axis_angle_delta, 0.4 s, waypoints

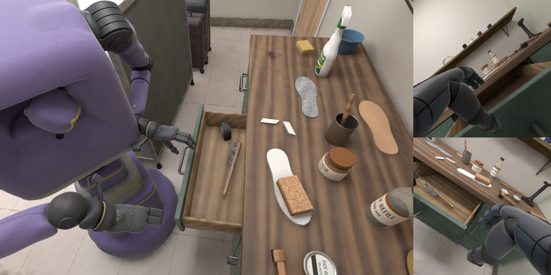R 450 77 237, -14 15 -98, 70 71 1, 55, tips 17 5 105, 26 75 106, 7 75 106. L 284 303 169, 53 39 -75, -55 -52 -65, 76, tips 17 5 105, 26 -86 106, 7 -86 106. Camera 709 111 834, -50 34 -80, 60 80 -3

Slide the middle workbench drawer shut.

right position: 0.0 0.0 0.0; gripper: 5.5; thumb: 0.0 -0.1 0.0; index: 0.0 0.0 0.0; middle: 0.0 0.0 0.0
left position: -5.7 -1.8 -7.0; rotation: 0.53 -0.52 -0.67 7.7; gripper: 7.6; thumb: 0.0 0.0 0.0; index: 0.0 0.0 0.0; middle: 0.0 0.0 0.0
